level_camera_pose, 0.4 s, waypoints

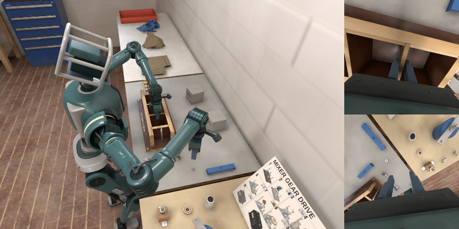R 103 772 596, 1 100 0, -20 0 -98, 42. L -88 965 1030, 1 100 0, 22 0 -98, 14. Base. Camera 1065, 0 68 74, 100 -1 0
R526693399501600500480500402042 L478741508501600500522500402014 B500500500

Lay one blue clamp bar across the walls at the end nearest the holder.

R526692399501600500480500402052 L478740508501600500522500402018
